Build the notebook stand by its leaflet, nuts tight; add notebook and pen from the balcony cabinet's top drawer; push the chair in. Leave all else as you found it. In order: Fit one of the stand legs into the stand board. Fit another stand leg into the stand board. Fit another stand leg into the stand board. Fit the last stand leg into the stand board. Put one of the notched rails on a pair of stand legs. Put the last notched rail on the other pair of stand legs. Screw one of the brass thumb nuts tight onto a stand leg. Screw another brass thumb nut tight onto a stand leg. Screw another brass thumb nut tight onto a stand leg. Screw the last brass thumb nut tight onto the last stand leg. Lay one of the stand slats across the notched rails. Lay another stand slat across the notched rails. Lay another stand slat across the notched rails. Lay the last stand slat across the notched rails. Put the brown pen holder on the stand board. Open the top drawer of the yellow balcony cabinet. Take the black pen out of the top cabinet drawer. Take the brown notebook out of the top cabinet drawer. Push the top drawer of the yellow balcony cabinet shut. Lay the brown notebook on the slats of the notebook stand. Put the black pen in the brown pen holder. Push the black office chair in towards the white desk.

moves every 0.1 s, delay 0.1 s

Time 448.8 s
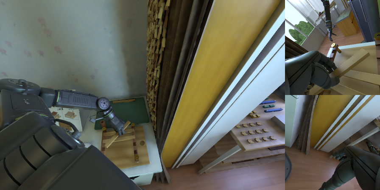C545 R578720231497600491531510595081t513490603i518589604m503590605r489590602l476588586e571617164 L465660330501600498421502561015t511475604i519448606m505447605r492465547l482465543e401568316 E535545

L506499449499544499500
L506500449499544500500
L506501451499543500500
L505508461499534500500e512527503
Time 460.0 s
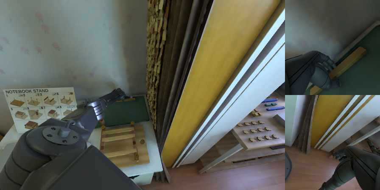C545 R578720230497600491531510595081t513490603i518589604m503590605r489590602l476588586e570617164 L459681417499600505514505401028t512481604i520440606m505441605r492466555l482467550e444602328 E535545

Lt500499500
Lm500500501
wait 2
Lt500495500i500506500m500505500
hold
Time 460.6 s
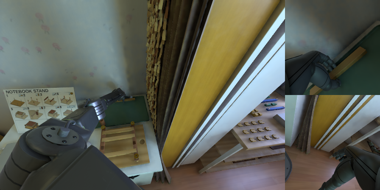C545 R578720231497600491531510595081t513490603i518589604m503590605r489590602l476588586e570618164 L459681417499600505514505401028t512481604i520441606m505442605r492466555l482467550e445603328 E535545

Li500506500m500506500
Lt500494500i500506500m500505500
Lt500494500i500506500m500505500
Lt500493500i500506500m500506500
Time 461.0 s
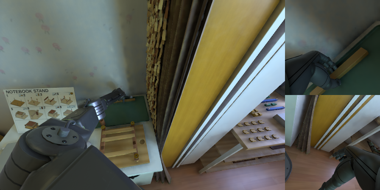C545 R578720231497600491531510595081t513490603i518589604m503590605r489590602l476588586e570618164 L459681417499600505514505401019t512480605i520448606m505448606r492466555l482467550e445602328 E535545

Lt500497499i500501499m500506499
Lt501490497i499504498m500503498
Lt502483495i498507497m500505496r500500498l500500498
Lt502478493i498509497m500506496l501500498
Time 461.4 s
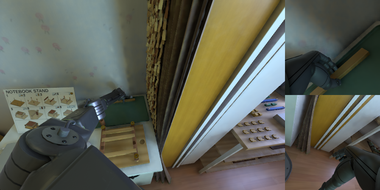C545 R578720231497600491531510595081t513490603i518589604m503590605r489590602l476588586e570617164 L459681417499600505514505401017t512480605i520451605m505451605r492466555l482467550e445602328 E535545

Lr500500497
Lt502480494l501500498
Lm499507497r500500498
Lr500500498l500500498
hold
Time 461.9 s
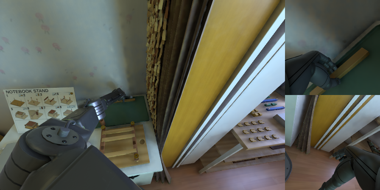C545 R578720231497600491531510595081t513490603i518589604m503590605r489590602l476588586e570617164 L459681417499600505514505401015t512478604i520451605m505450605r492466552l483467547e445602328 E535545

Lr500500498l500500498
hold
L500494500r500500498l500499498
L500481500
L499468499
L499457499r500499499l500499499
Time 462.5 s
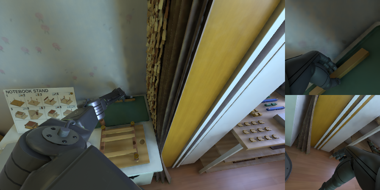C545 R578720230497600491531510595081t513490603i518589604m503590605r489590602l476588586e570617164 L459680417499600505514505401015t512478604i520450605m505450605r492466549l482466544e444602328 E535545

L499452498
L500450498
L501452492499506499500e465475499
L501457481499516500500r499499499
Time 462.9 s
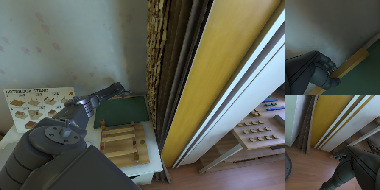C545 R578720230497600491531510595081t513490603i518589604m503590605r489590602l476588586e570617164 L459666417499600506514506401015t512478604i520450605m505450605r492465548l482465543e433597327 E535545

L502467468499527500500
L502480457498536501500
L503490451498541501500
L503496449498544501500
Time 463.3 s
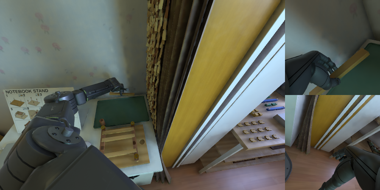C545 R578720230497600491531510595081t513490603i518589604m503590605r489590602l476588586e570617164 L460655410499600506492505400015t512478604i520450605m505450605r491465547l482465543e419588324 E535545

L503498453498541500500
L502499460498535500500
L501498467498528499500
L501499471499524500500
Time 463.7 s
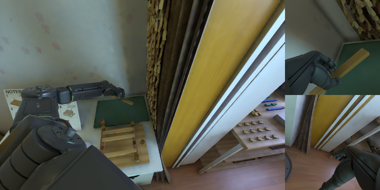C545 R578720230497600491531510595081t513490603i518589604m503590605r489590602l476588586e571617164 L461655396500600504450503413015t512478604i520450605m505450605r491465547l482465543e409578321 E535545

L502499473499523500500
L502499474499523500500
L502499474499523500500
L502499474499522500500
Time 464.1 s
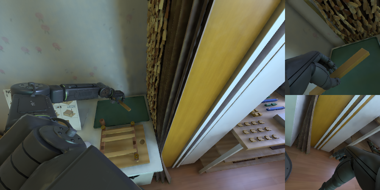C545 R578720230497600491531510595081t513490603i518589604m503590605r489590602l476588586e571617164 L461655387500600503430502429015t512478604i520450605m505450605r491465547l482465543e406574319 E535545

L502499470499526500500
L503499463499532500500
L503499456499539500500
L504499451498542500500
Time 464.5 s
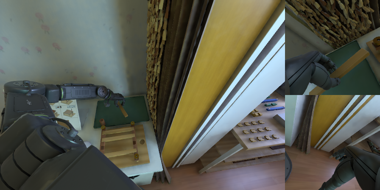C545 R578720230497600491531510595081t513490603i518589604m503590605r489590602l476588586e571617164 L462655378500600502413501450015t512478604i520450605m505450605r491465547l482465543e404571318 E535545

L504498450498544500500
L504499449498545499500
L503499450498545499500
L503499449498545498500
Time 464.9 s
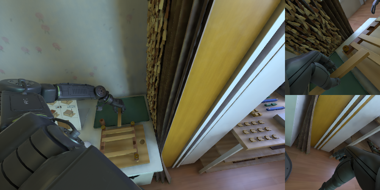C545 R578720231497600491531510595081t513490603i518589604m503590605r489590602l476588586e571617164 L463655363500600500400500493015t512478604i520450605m505450605r491465547l482465543e402568317 E535545

L503499450499545499500
L503499449499545498500
L503499450499545499500
L503499449498544499500
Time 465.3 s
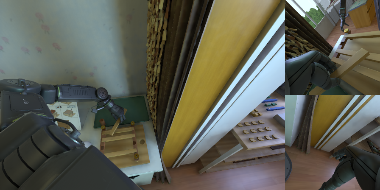C545 R578720231497600491531510595081t513490603i518589604m503590605r489590602l476588586e571617164 L464655348501600500409501540015t512478604i520450605m505450605r491465547l482465543e402568317 E535545

L503499450498544499500
L503500450498545499500
L503500450498545499500
L503500450498545499500
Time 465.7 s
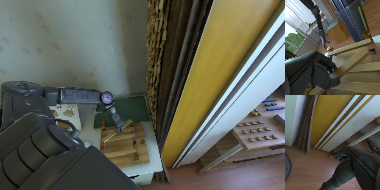C545 R578720231497600491531510595081t513490603i518589604m503590605r489590602l476588586e571617164 L465654332502600498437503578015t512478604i520450605m505450605r491465547l482465543e403571317 E535545

L503504456499539499500e508516504
L502511467499529500500e509519503
L502514480500518500500
L501511489
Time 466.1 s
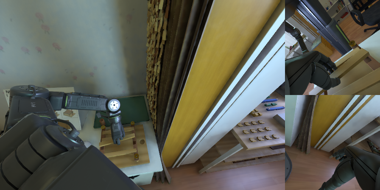C545 R578720231497600491531510595081t513490603i518589604m503590605r489590602l476588586e571617164 L466656318501600496476504597015t512478604i520450605m505450605r491465547l482465543e405576318 E535545

hold
hold
hold
hold
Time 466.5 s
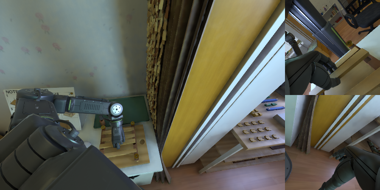C545 R578720231497600491531510595081t513490603i518589604m503590605r489590602l476588586e571618164 L466659316501600496484504599015t512478604i520450605m505450605r491465547l482465543e406579318 E535545

L501501500500500497500
L501503501500500495500
L501505501500500495500
L501506500500500496500
L501507499
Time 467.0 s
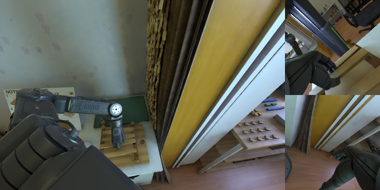C545 R578720231497600491531510595081t513490603i518589604m503590605r489590602l476588586e570618164 L467659316504600496484505599015t512478604i520450605m505450605r491465547l482465543e406579318 E535545

L501507499
L500507499
L499507499
L498505499
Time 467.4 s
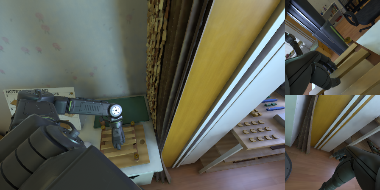C545 R578720231497600491531510595081t513490603i518589604m503590605r489590602l476588586e570617164 L467662316506600495484506599015t512478604i520450605m505450605r491465547l482465543e406580317 E535545

L497503499t501482495r500499499
L498503499500500501500
L499504499500500503500
L500506499500500504500
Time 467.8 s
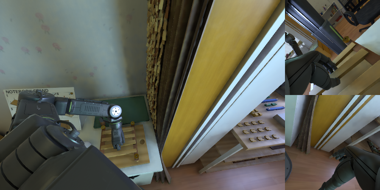C545 R578720231497600491531510595081t513490603i518589604m503590605r489590602l476588586e570618164 L466663316506600495484505599015t512478604i520450605m505450605r491464547l482465543e406581317 E535545

L501507500500500505500
hold
hold
hold
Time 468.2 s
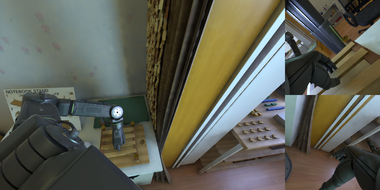C545 R578720231497600491531510595081t513490603i518589604m503590605r489590602l476588586e570618164 L466665316502600495483505598015t512478605i520450605m505450605r491464547l482465543e408584317 E535545

hold
Lt502486497i499507498m500506498
Lt501495499i500502499m500502499
L500501499t500501500i500499500m500499500
Lt500501500i500499500m500499500
Lt500502500i500498500m500498500
Lt500502500i500498500m500498500
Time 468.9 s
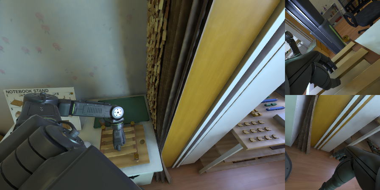C545 R578720231497600491531510595081t513490603i518589604m503590605r489590602l476588586e570618164 L466666316501600495483505599018t512480605i520449606m505449605r491464547l482465543e408584318 E535545

Lt500505500i500493500m500493500r500501501l500500501
Lt500503500i500493500m500493500l500501503
Lt501500500m500493500r500502505
Lt501497500m500493501r500501503l501502504
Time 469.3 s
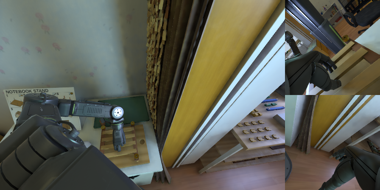C545 R578720231497600491531510595081t513490603i518589604m503590605r489590602l476588586e570617164 L466666316501600495483505599026t512483605i520443606m505446604r491465548l482465544e408584317 E535545

Lm500492501r500501506l500500503
hold
Lm500492502r500500504l500500501
Lm500491502l501500501
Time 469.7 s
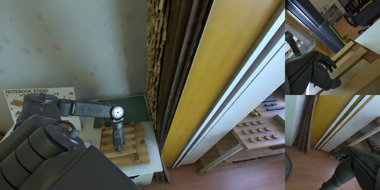C545 R578720230497600491531510595081t513490603i518589604m503590605r489590602l476588586e571617164 L466666316501600495483505598025t513481605i520441606m505444604r491466553l481466548e408584317 E535545

hold
Lm500491502
Lm500491502l500500501
Lm501491502
R500495499e501496500 L500496498m501491502e501496501
R500488499e501488500 L500488498m501491502l500501501e501488501
R500478499e501479499 L500478498e500479501
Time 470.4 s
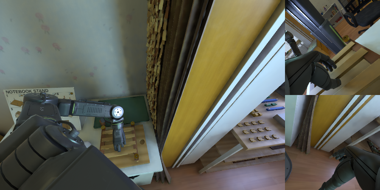C545 R578720230497600491531510595081t513490603i518589604m503590605r489590602l476588586e570618164 L466665316501600495483505598028t513480605i520441606m506439605r491466555l482467550e408584317 E535545

R500469499e502472497 L500469498m500496501e499472500
R500467499e502470497 L500467499m499504500e499470500
R500468499e501470498 L500468499m499507499e500471500
R500471499e500471500 L500470499e500471500
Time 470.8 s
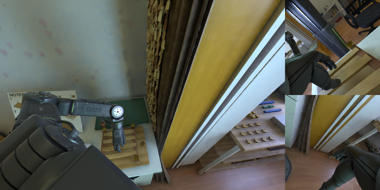C545 R578718231497600491531510595081t513490603i518589604m503590605r489590602l476588586e571618163 L466664316501600495484505599030t513480605i520441606m505436607r491466555l482467550e408584318 E535545

R500471500e500471501 L500471499e501471500
R500474500e499473503 L500474499e502473500
R500481500e498478504 L500481499e503479500
hold
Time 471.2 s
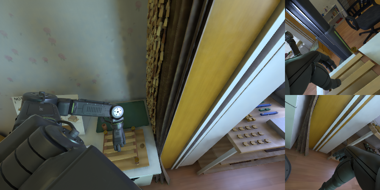C545 R578719231497600491531510595081t513490603i518589604m503590605r489590602l476588586e571618163 L466664316501600495484505599027t513480605i520441606m505440606r491466555l482467550e408584318 E535545

hold
hold
hold
L491501510500489501500t500502500i499498500m500498500
L483503519500478501500t500508500i499492500m500493500
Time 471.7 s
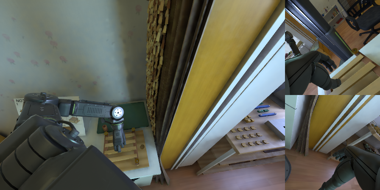C545 R578720231497600491531510595081t513490603i518589604m503590605r489590602l476588586e571618164 L466666316501600495484505599027t513480605i520441606m505440606r491466555l482467550e408584318 E535545

L474506529500467501500
L471507534501462501500i500495500
L469508537501459501500
L468508538502457502500
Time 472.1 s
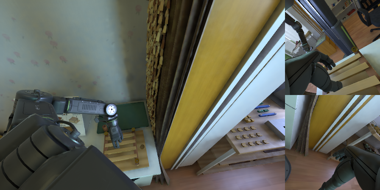C545 R578720231497600491531510595081t513490603i518589604m503590605r489590602l476588586e571617164 L460667323501600495457505590041t512487605i520434606m505434606r491466555l482467550e405579316 E535545

R500500499 L468508538502457502500
L468508538502457502500
L468508537502457501500
L468508537502457501500
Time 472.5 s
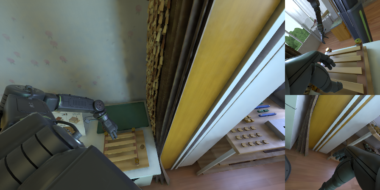C545 R578720231497600491531510595081t513490603i518589604m503590605r489590602l476588586e571617164 L451670335501600496421503561042t512488605i520434606m505433606r491466555l482467550e402573315 E535545

L468509537501457502500
L468509537501457502500
L470508535501459502500
L472508533502461501500
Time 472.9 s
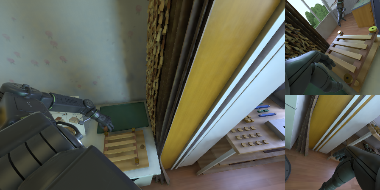C545 R578720231497600491531510595081t513490603i518589604m503590605r489590602l476588586e571618164 L441673347501600498402502519042t512488605i520434606m505433606r491466555l482467550e401571314 E535545

L475510530502465501500
L478515526501469501500e496520487
L483521519501476501500e498529486
L490528511501485501500e502537485
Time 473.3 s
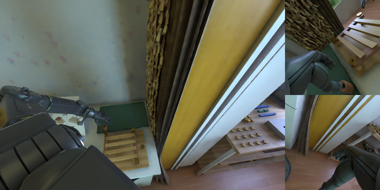C545 R578720231497600491531510595081t513490603i518589604m503590605r489590602l476588586e571617164 L432676357500600499402500480042t512488605i520434606m505433606r491466555l482467550e400574312 E535545

L496526504e504534488
L500518501
hold
hold
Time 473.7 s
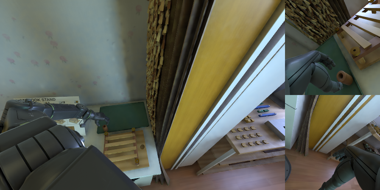C545 R578720230497600491531510595081t513490603i518589604m503590605r489590602l476588586e571618164 L429684360500600500406500467042t512488605i520434606m505433606r491466555l482467550e401584308 E535545

hold
hold
hold
L500499499
hold
L501499499
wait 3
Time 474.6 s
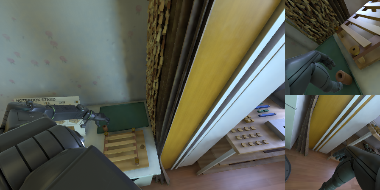C545 R578720231497600491531510595081t513490603i518589604m503590605r489590602l476588586e571618164 L430685360500600500406500467042t512488605i520434606m505433606r491466555l482467550e401585308 E535545

L500510499500499500500
L500520499
L501526499e511533491
L501523499
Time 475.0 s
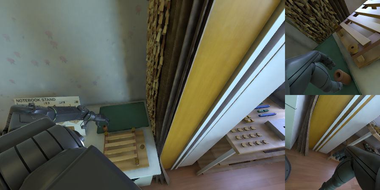C545 R578720231497600491531510595081t513490603i518589604m503590605r489590602l476588586e571618164 L429688360500600500406500466042t512488605i520434606m505433606r491466555l482467550e402587307 E535545

L501516499
L500508498500500500500
hold
hold
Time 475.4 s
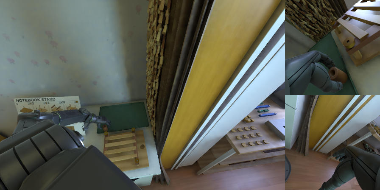C545 R578720231497600491531510595081t513490603i518589604m503590605r489590602l476588586e571617164 L430693360500600500406500466042t512488605i520434606m505433606r491466555l482467550e405595305 E535545

hold
Lt500495500i500503500m500504500
Lt500493500i500505500m500506500
Li500506500
Lt500494500i500506500m500506500
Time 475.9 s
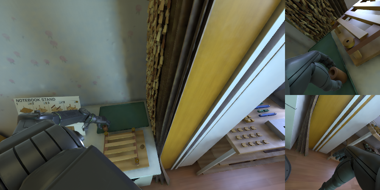C545 R578720231497600491531510595081t513490603i518589604m503590605r489590602l476588586e571617164 L430693360500600500406500466034t513483605i520437606m505438606r491466555l482467550e405595305 E535545

Lt500495500i500506500m500506500
Lt500495500i500506500m500506500
Lt500496499i500502499m500502499
Lt501489497i499504499m500504498r500500498l501500498
